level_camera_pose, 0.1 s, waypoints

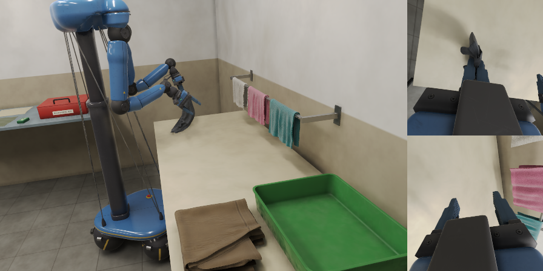R -89 503 1778, 74 67 7, 67 -74 -1, 70. L -180 473 2066, 31 94 -11, 35 -22 -91, 7. Base. Camera 702, -3 36 93, 100 7 0
R478626694574567507567426499070 L455618766531594489535478409007 B500500500

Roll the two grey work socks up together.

R478626694578562507560422517070 L457614765536592489535475410000
